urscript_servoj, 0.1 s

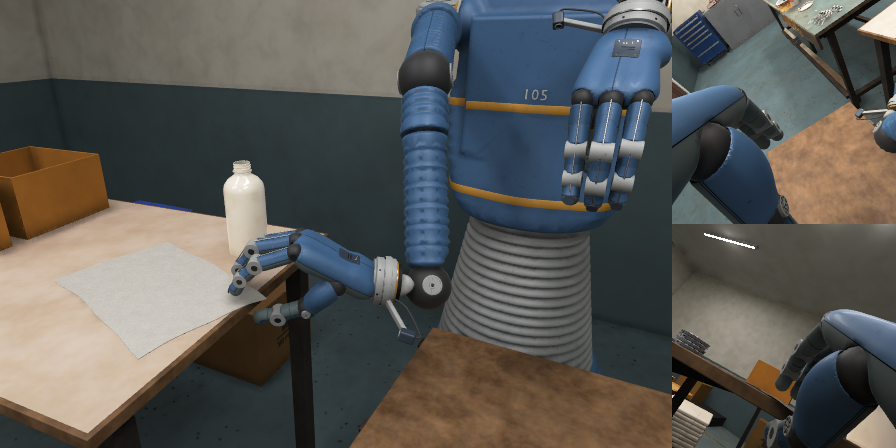R joints 81 -16 6 51 71 96 -32, 834 -324 761, 39 -77 -50, 23 -44 87, 46, tips 27 39 198, 37 111 200, 7 111 200, -22 112 194. L joints 142 29 40 129 70 49 -78, 585 157 988, 0 0 -100, -100 0 0, 154, tips 26 17 196, 37 -167 198, 7 -168 200, -22 -169 194. Torso joints 218. Camera 1422 198 1209, -80 -47 -37, -50 86 -2
servoj([1.4223, -0.2717, 0.1011, 0.8827, 1.2475, 1.6836, -0.5567]) # right
rq_move(179) # right
set_thumb([0.027, 0.039, 0.198]) # right
set_index([0.037, 0.111, 0.200]) # right
set_middle([0.007, 0.111, 0.200]) # right
set_ring([-0.022, 0.112, 0.194]) # right
servoj([2.4772, 0.5042, 0.6897, 2.2601, 1.2262, 0.8552, -1.3593]) # left
rq_move(0) # left
set_thumb([0.026, 0.017, 0.196]) # left
set_index([0.037, -0.167, 0.198]) # left
set_middle([0.007, -0.168, 0.200]) # left
set_ring([-0.022, -0.169, 0.194]) # left
set_torso([0.218])

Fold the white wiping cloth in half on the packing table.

servoj([1.4448, -0.2765, 0.1057, 0.9200, 1.2478, 1.6877, -0.5443]) # right
rq_move(193) # right
set_thumb([0.027, 0.044, 0.198]) # right
set_index([0.037, 0.106, 0.200]) # right
set_middle([0.007, 0.106, 0.200]) # right
set_ring([-0.022, 0.107, 0.194]) # right
